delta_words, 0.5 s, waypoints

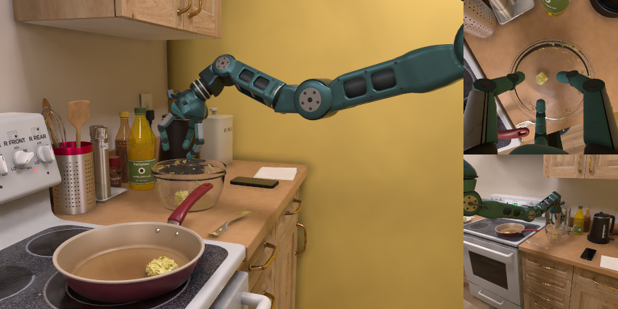R -137 199 1132, -26 95 16, 93 20 30, 62, tips 0 -39 152, 34 20 153, -34 20 153. Camera 355, 0 19 98, 100 0 0

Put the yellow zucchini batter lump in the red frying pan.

R right 3 down 93 near 3 ccw 2 tipright 1 open 1t500500500i500500500m500500500
